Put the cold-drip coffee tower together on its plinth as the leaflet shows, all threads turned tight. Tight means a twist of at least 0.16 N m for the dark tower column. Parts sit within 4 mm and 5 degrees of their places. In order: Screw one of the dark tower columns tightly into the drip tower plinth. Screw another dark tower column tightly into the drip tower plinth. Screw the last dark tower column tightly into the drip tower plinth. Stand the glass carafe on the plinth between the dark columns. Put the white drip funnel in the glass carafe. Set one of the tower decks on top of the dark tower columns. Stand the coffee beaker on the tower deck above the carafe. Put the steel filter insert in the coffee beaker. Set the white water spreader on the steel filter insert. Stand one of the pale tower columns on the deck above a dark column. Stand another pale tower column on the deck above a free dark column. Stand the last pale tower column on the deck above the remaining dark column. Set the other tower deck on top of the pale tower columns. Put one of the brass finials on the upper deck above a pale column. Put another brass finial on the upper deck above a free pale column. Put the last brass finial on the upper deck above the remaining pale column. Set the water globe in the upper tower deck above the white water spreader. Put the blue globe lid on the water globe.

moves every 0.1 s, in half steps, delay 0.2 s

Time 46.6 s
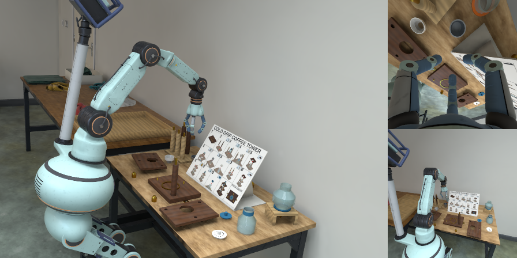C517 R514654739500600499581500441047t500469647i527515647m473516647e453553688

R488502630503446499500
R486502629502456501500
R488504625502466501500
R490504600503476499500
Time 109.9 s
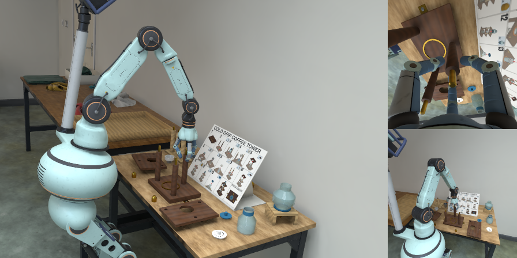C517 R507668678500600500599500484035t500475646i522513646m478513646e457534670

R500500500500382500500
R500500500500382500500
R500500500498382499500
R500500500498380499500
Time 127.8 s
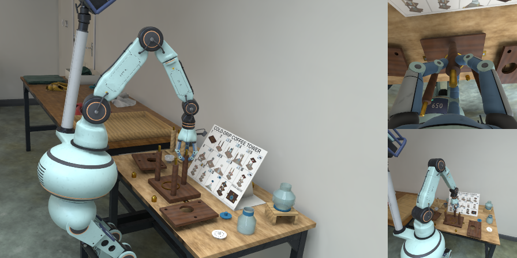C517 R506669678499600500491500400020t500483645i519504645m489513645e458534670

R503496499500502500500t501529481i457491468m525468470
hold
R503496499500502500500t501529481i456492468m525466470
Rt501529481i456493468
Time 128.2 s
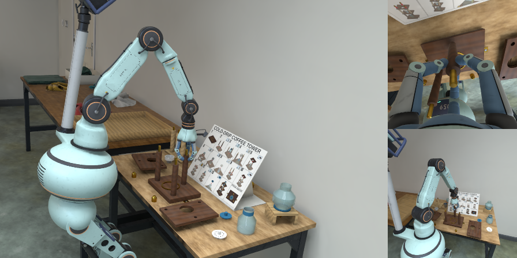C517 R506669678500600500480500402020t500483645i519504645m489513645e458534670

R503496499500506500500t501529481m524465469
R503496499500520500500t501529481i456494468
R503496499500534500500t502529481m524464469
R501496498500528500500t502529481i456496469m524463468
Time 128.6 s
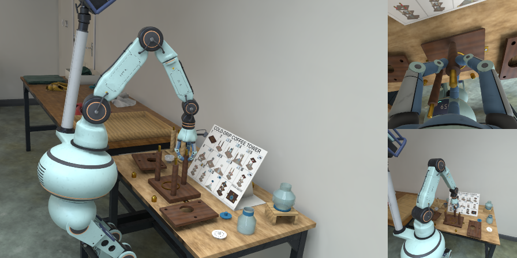C517 R507669678500600500478500403020t500483645i519504645m489513645e458534670

R498496499t502529481
Rt502529480i457499470m524461467
Rt502529480m524460467
Rt501523486i464498477m526468472
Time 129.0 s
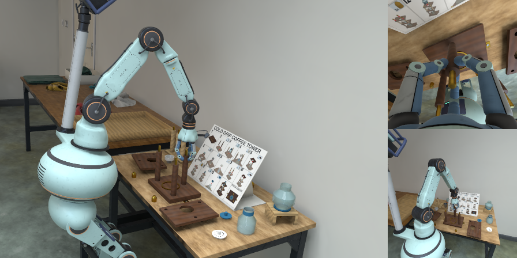C517 R507669678500600500464500407019t500483645i517503645m488515645e458535670

Rt500508497i488497495m509487494
Rt500499500i501500500m499500500
Rt500497500i502502500m497501500
Rt500496500i503504500m495502500
Rt500493500i505507500m491501500
Rt500493501i506509501m491499501
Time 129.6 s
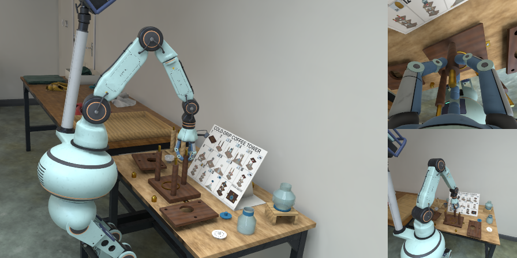C517 R507669678500600500464500407025t500480646i520502645m487516645e458534670

Rt500496501i502508501m493498501
Rm497498501
Rm498498501
hold
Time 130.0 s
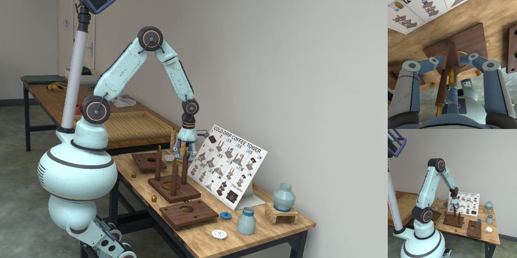C517 R507669678500600500463500407038t500473646i524512646m478515646e458534670

hold
R500476500t500487500i510506500m489506500
R500452500i511507501
R500436500
R502438496500498500500i505503500
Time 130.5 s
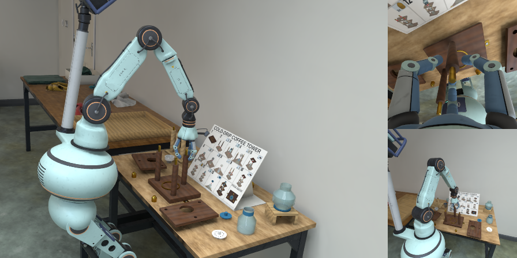C517 R507665678500600500463500407049t500467647i528516646m472516647e457533670

R514460482500490500500
R529484462500480500500
R549504436500464500500
R568516414498448499500
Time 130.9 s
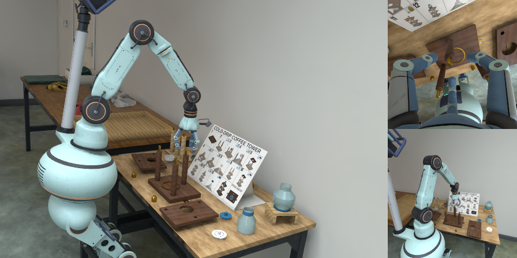C517 R509655675500600500468500405064t500460647i535520647m466520647e449529667

R574522403497430501500
R575524402498414499500
R576526400498400499500
R575528402498392499500
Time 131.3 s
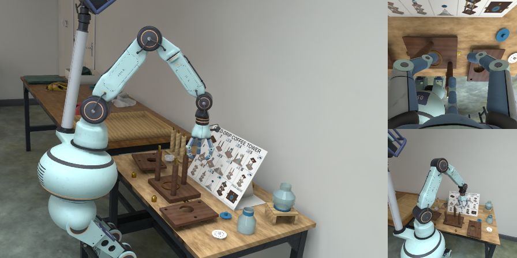C517 R523658657499600500512500401064t500460647i535520647m466520647e459534662

R575528402498390499500
R575528402498392499500
R575528402498390499500
R574526403498392499500
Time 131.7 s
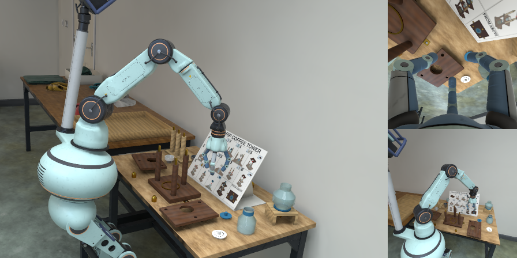C517 R540664636499600500580501440064t500460647i535520647m466520647e473545652

R575526402499400497500
R575528402499408497500
R574528403498422499500
R571526411498440499500
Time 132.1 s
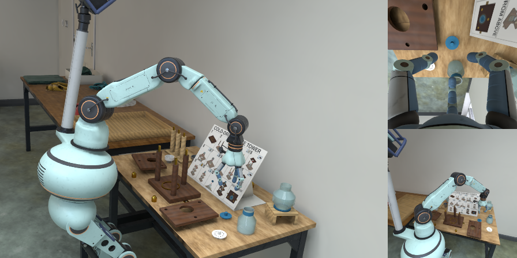C517 R557670614500600501599500513064t500460647i535520647m466520647e485561640

R558522427499458497500
R539514449499476497500
R521506476498490499500
R507502494498496499500
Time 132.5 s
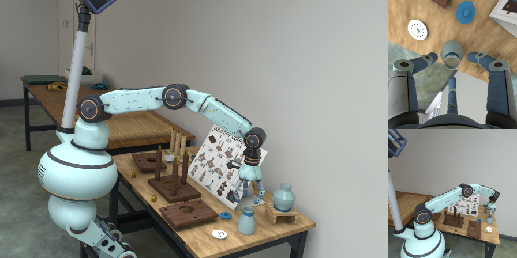C517 R571675597500600501586500551064t500460647i535520647m466520647e493584627

hold
hold
R504524502
R505548504
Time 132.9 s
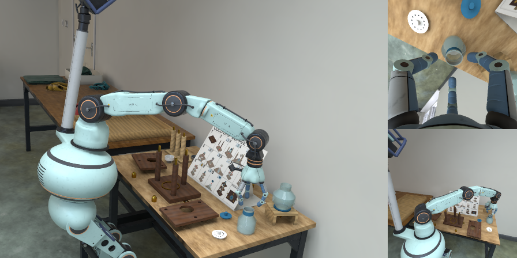C517 R572675595500600500584500554064t500460647i535520647m466520647e494591625

R505556504
R501548503
R500526500
R500508500
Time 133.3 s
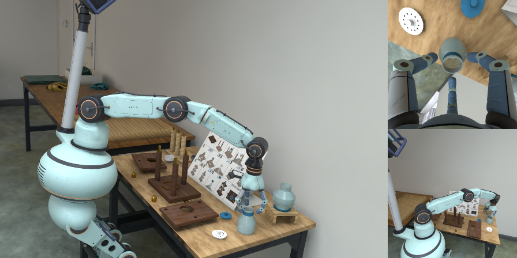C517 R573685596500600500584500554064t500460647i535520647m466520647e495596625

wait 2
Rt500506500i495497500m505497500
R502500501t500512500i490494500m511494500
Rt500512500i490494500
Rt500511500i490494500m511494500
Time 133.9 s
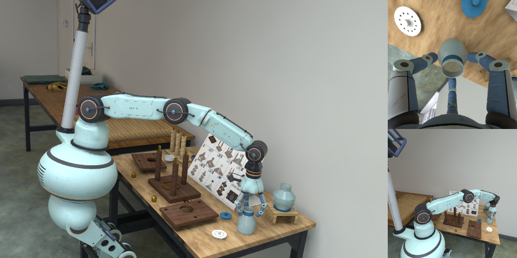C517 R573687596500600500584500554062t500461647i534520647m466520647e495598625

Rt500504499i494497498m506497498
Rt500516493i481489490m520488489
Rt500526486i469482480m532481478
Rt500527486i468482479m532481478
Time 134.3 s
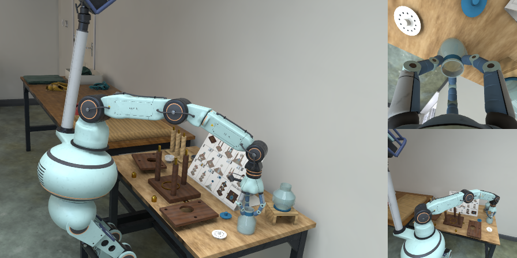C517 R573687596500600500584500554040t500472647i524514647m476515647e495599625

R501498498t500530484i464480475m535479475
R500490500t500531482i462479472m537478472
R497482503
R484468517
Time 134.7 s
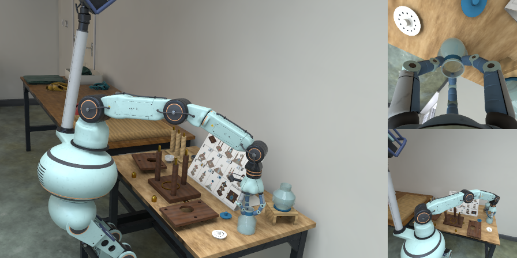C517 R573687596500600500584500554037t500474646i523513645m478513645e495599625

R466456533t500530483
R443444556500498500500
R425438572500496500500
R416436579500494500500
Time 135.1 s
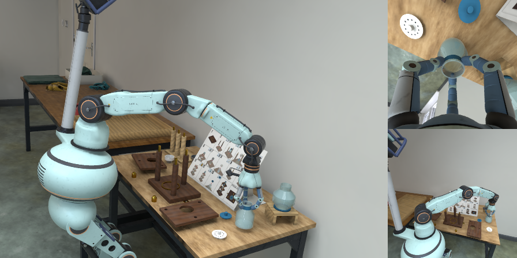C517 R570681599500600500584500554036t500475645i523514645m478514645e494586628

R415436581501492503500
R415438581501490503500
R414440583501490503500
R414440583501490503500
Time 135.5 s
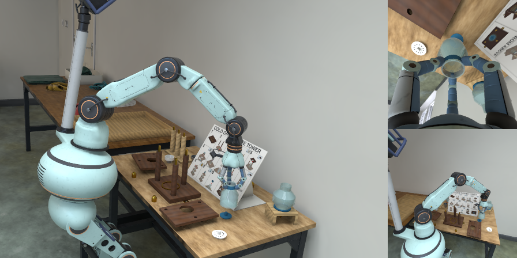C517 R552667616501600500582499557036t500475645i523514645m478514645e483557640

R414440583501488503500
R417442582501488503500
R416440584501490503500
R416440584501490503500
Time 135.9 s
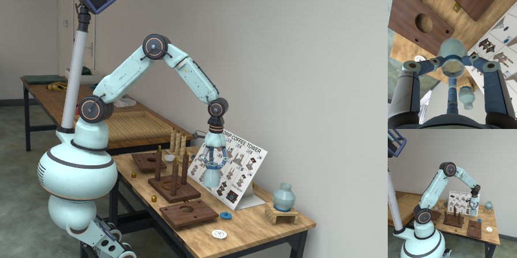C517 R533655633501600500577499564036t500475645i523514645m478514645e466539651

R417442582501492503500
R417444582501494503500
R421450577501494503500
R436466562t500529484i463476472m539483473
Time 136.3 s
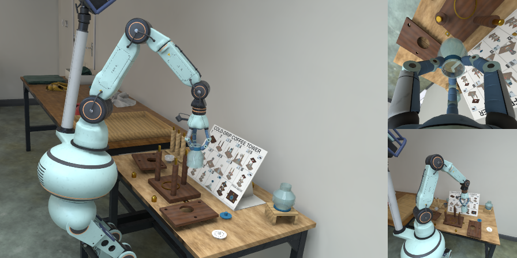C517 R514642651501600499572500569036t500475645i523514645m478514645e445526659

R457488545502498501500i463474471m540487474
R482522523
R497552507i464474471m540487473
R502574501501500503500
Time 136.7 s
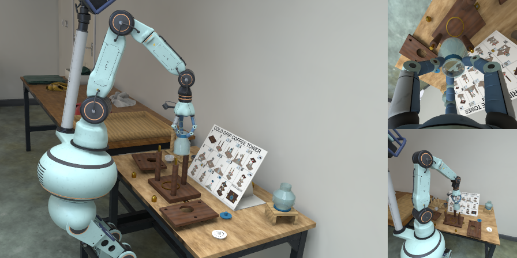C517 R500635664501600500570500571036t500476645i523516646m476508645e429520662

R502582501t500528484m540488473
R500586500
R500586500
R500588500t500528485m538486475
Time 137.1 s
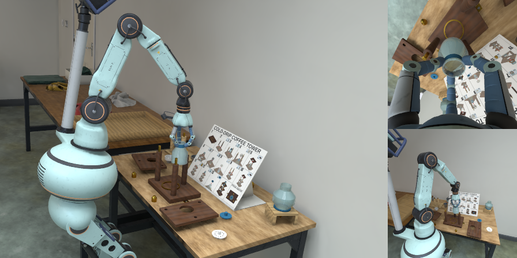C517 R499647665500600500570500571036t500476645i524515646m477509645e440524663

R500586500
R500574500t500527485i458478470m535485476
R500556500i456479470m533484477
R500530500
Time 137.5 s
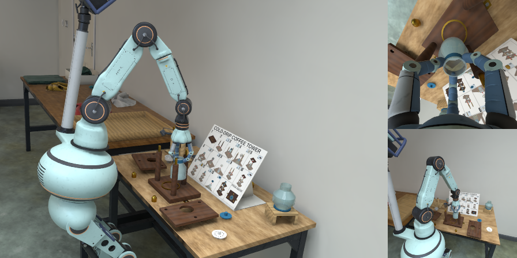C517 R499669665500600500570500571036t500477644i529512646m482513644e455531665

Ri455481470
hold
hold
R484500506
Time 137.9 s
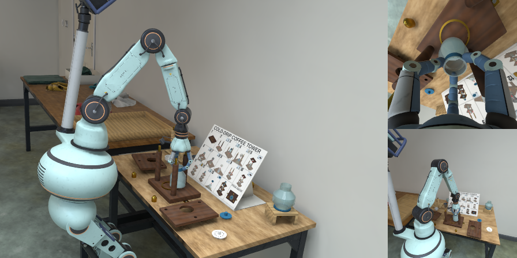C517 R500677665500600500570500571036t500477644i530512646m482514644e461536665

R468502513
R462504517
R465504515t501526486i455481469m533483477
R481508509
